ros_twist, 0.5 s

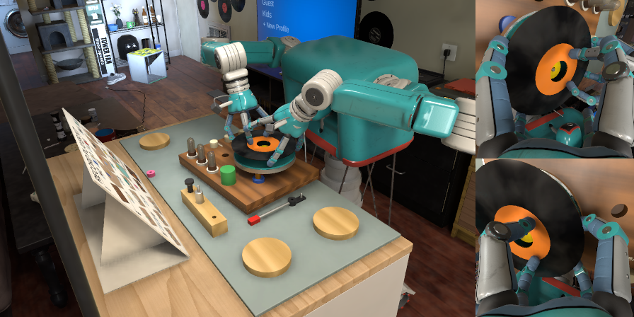R 407 115 118, -9 27 -96, -44 -88 -21, 66, tips 0 -40 123, 40 0 123, 0 40 123, -40 0 123. L 381 195 140, 23 -63 -75, 84 -26 47, 126, tips 0 73 123, 73 0 123, 0 -73 123, -72 0 123. Base. Camera 790 979 584, -32 -81 -49, -92 40 -6

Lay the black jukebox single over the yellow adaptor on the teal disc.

right_twist: {linear: {x: -0.001, y: 0.000, z: -0.026}, angular: {x: 0.06, y: 0.05, z: 0.00}}
right_gripper: {position: 0.051}
right_thumb: {thumb_x: 0.000, thumb_y: 0.000, thumb_z: -0.003}
right_index: {index_x: 0.000, index_y: 0.000, index_z: 0.000}
right_middle: {middle_x: 0.000, middle_y: 0.000, middle_z: 0.000}
right_ring: {ring_x: 0.000, ring_y: 0.000, ring_z: 0.000}
left_twist: {linear: {x: 0.000, y: -0.001, z: -0.021}, angular: {x: 0.06, y: 0.05, z: 0.00}}
left_gripper: {position: 0.117}
left_thumb: {thumb_x: 0.000, thumb_y: 0.000, thumb_z: 0.000}
left_index: {index_x: 0.000, index_y: 0.000, index_z: 0.000}
left_middle: {middle_x: 0.000, middle_y: 0.000, middle_z: 0.000}
left_ring: {ring_x: 0.000, ring_y: 0.000, ring_z: 0.000}
cmd_vel: {linear: {x: 0.000, y: 0.000}, angular: {z: 0.000}}
